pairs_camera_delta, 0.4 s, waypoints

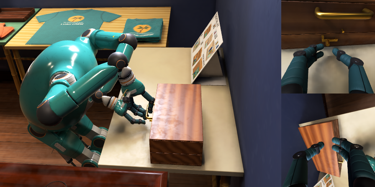R 18 68 1270, 42 76 49, -87 20 45, 20, tips 0 -19 145, 12 18 146, -12 18 147. L 13 119 1533, 88 47 6, -25 57 -78, 22, tips 0 20 146, 12 -19 147, -12 -19 147. Base. Camera 1825, -6 -82 -57

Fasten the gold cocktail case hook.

R: position x=+8 y=+13 z=-42 rotation rx=+0.4 ry=+0.7 rz=+2.5 grip=+1 thumb thumb_x=+0 thumb_y=-1 thumb_z=+0 index index_x=+0 index_y=+0 index_z=+0 middle middle_x=+0 middle_y=+0 middle_z=+0 | L: position x=+1 y=+4 z=-2 rotation rx=-0.1 ry=+0.1 rz=+0.1 thumb thumb_x=+0 thumb_y=-1 thumb_z=-1 index index_x=+0 index_y=+1 index_z=+0 middle middle_x=+0 middle_y=+0 middle_z=+0
